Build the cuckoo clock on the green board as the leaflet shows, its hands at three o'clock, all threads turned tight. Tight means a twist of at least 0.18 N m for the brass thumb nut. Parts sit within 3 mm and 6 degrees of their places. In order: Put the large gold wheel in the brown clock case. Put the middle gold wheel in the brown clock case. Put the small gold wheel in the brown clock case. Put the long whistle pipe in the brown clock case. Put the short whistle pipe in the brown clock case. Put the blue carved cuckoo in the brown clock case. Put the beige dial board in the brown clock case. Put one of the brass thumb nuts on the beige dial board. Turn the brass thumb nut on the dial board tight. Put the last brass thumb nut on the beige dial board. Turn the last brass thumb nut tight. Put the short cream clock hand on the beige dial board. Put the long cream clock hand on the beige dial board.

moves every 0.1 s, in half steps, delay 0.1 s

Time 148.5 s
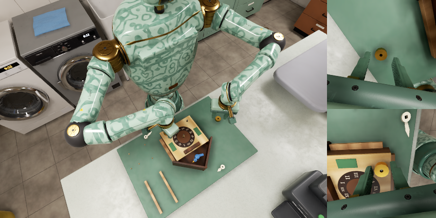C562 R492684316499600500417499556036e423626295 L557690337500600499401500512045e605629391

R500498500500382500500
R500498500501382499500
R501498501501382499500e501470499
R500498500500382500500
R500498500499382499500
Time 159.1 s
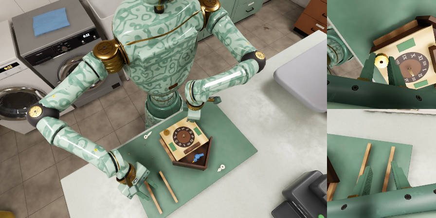C562 R479681254553576463443500418039e390622310 L521677330501600501496501400025e579632369

L487502498499488501500
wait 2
L499498501500500500500
hold
L500502503
L501508504
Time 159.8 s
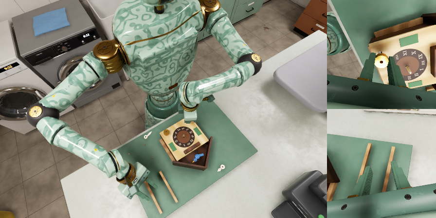C562 R479681254553576463443500418039e390622310 L518677329500600500505500400025e578633368

L500512506
L500512503
L500512503499500499500e500496500
L499510501e501490499
L499506501
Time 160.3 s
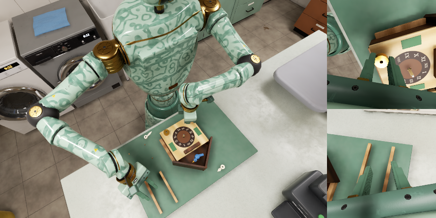C562 R479681254553576463443500418039e390622310 L518680330501600500505500400025e578633368

L500502500
hold
hold
L500502500
L500506500
L500508500
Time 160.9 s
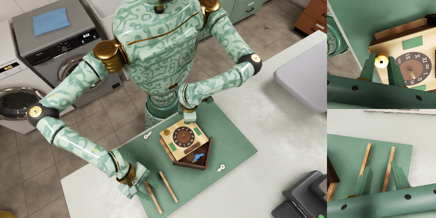C562 R479681254553576463443500418039e390622310 L518681330501600500505500400025e578634369

L500506500500508500500
L500502500500550500500
L500502500500594500500
L500504500501616499500
L499504501501620499500
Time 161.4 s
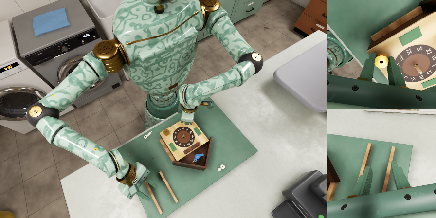C562 R479681254553576463443500418039e390622310 L518682330501600500460500408025e579629368

L500504503501620499500
L500504503501620499500
L500504503501620499500
L501504501501620499500e497476497
L503504503501620499500
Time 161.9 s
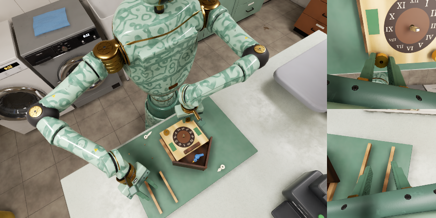C562 R479681254553576463443500418039e390622310 L518682330500600499400500495025e579620367

L503504503501620499500
L503504503503618497500
L503506503503620497500
L503506503501622499500
L503506503501622499500
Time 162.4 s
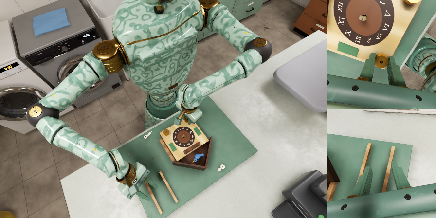C562 R479681254553576463443500418039e390622310 L518682330500600500461500592025e578612367

L504506502501620499500e493484498
L504506502501620499500
L504506502501620499500
L504506502501620499500
L504506502501620499500
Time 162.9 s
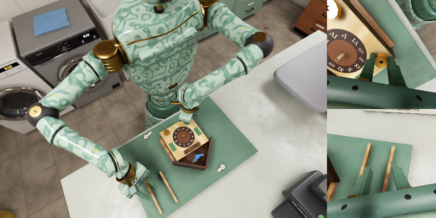C562 R479681254553576463443500418039e390622310 L518682330500600500556500583025e576607367

L504506502501620499500
L504506502501620499500
L504506502501612499511
L504506502501570499500
L500502500500528497500
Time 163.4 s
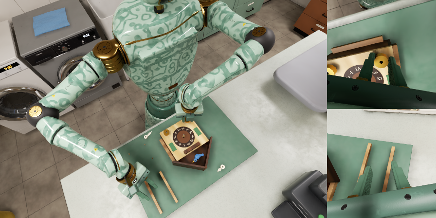C562 R479681254553576463443500418039e390622310 L518683330500600500600500494036e575603367

hold
L499498501500492500500
L501500501500450500500e510514502
L501500501500406500500
L500500500499386499500
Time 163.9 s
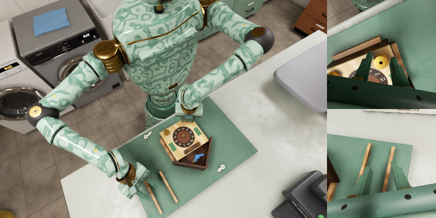C562 R479681254553576463443500418039e390622310 L518683330501600500599499512036e575605367

L500498500497382500500
L499498501497382500500
L499498501497380500500
L499500501500382500500
L500500500500382500500
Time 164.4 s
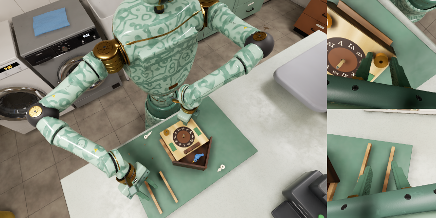C562 R479681254553576463443500418039e390622310 L518683330501600500535500594036e577609367

L500500500497380500500e506524500
L501500501497380500500
L500498500497382500500
L499498501500384500500
L499500501500382500500e503532500
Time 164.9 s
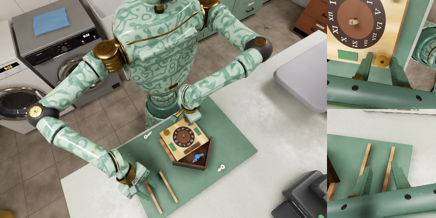C562 R479681254553576463443500418039e390622310 L518683330501600500432501574036e578615367

L500500500499382499500
L500500500499382499500
L499498501497382500500
L499498501497382500500
L500500503500380500500
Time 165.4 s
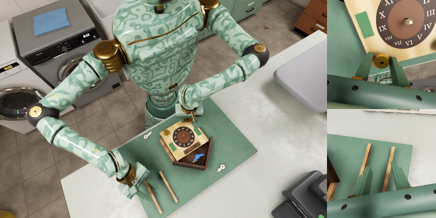C562 R479681254553576463443500418039e390622310 L518683330501600500404501474036e579623367

L500500500500382500500e500538503
L500500500499382499500
L500500500499382499500
L499498501499382499500
L499500501499382501500
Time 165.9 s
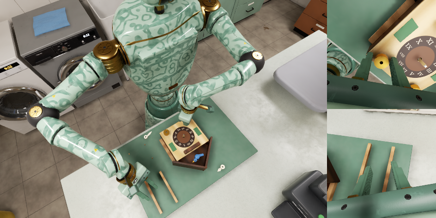C562 R479681254553576463443500418039e390622310 L518683330501600500480500402036e578632368

L500500500499382501500e496524504
L500500500500382500500
L499498501499392499500
L499498501499432499500
L500498500500474500500
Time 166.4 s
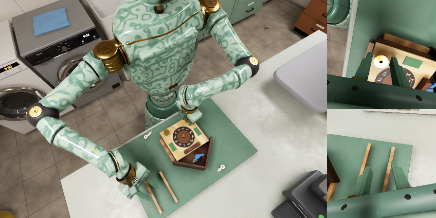C562 R479681254553576463443500418039e390622310 L518683330501600500573499432036e577638369

hold
hold
L500500503500502500464
hold
hold
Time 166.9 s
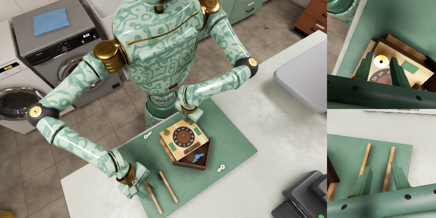C562 R479681254553576463443500418039e390622310 L518683330501600500577499436025e577639369

L500500500
L500500500500508500500
L500500500500548500500
L500500500500592500500
L500500500500612500500
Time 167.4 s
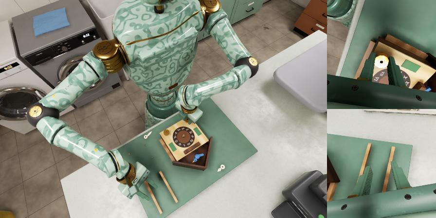C562 R479681254553576463443500418039e390622310 L518683330501600500559500419025e578635369

L501500501500616500500
L501502501501618499500
L501502501501616499500
L501502501501616499500
L501502501501618499500
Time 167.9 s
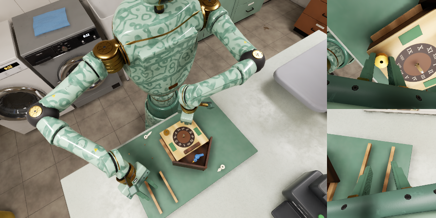C562 R479681254553576463443500418039e390622310 L518683330500600500457500410025e579626368

L501502501501618499500
L501502501501616499500e497476497
L501502501501616499500
L501502501501616499500
L501502501501618499500
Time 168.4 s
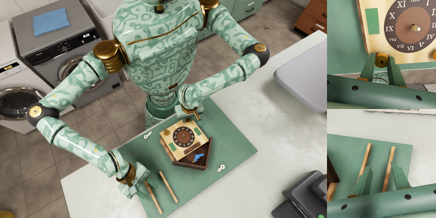C562 R479681254553576463443500418039e390622310 L518683330500600500400500495025e579618367

L501502501501618499500
L501502501501618499500
L501504501501616499500
L501504501501616499500
L501504501501618499500
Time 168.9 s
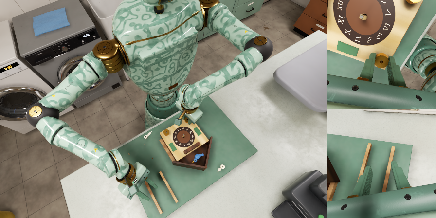C562 R479681254553576463443500418039e390622310 L518683330500600500449500586025e577611367

L501504501501618499500e493486498
L503504503501618499500
L503504503501616499500
L503504503501616499500
L503504503501616499500
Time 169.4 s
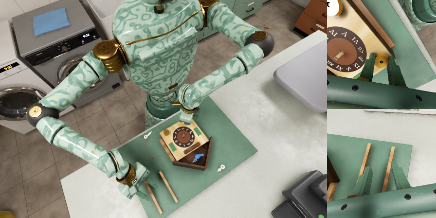C562 R479681254553576463443500418039e390622310 L518683330500600500552500585025e576606367

L503504503501618499500
L503504503501618499500
L503504503501608499511
L503504503501568499500
L501502501500526497500
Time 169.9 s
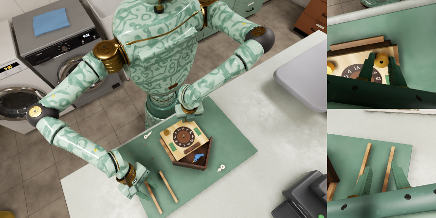C562 R479681254553576463443500418039e390622310 L518683330500600500600500500036e574603367

hold
L499498501500492500500
L499498501500450500500
L500498500500406500500e508518500
L500498500499384499500
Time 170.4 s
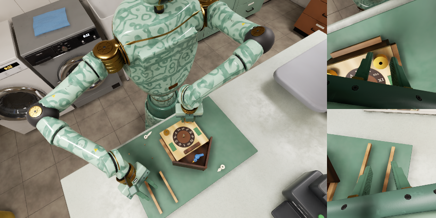C562 R479681254553576463443500418039e390622310 L518683330501600500598499519036e575604367

L501500501497382500500
L499500501497384500500
L499500501500382500500
L500498500499380499500
L500498500497382500500
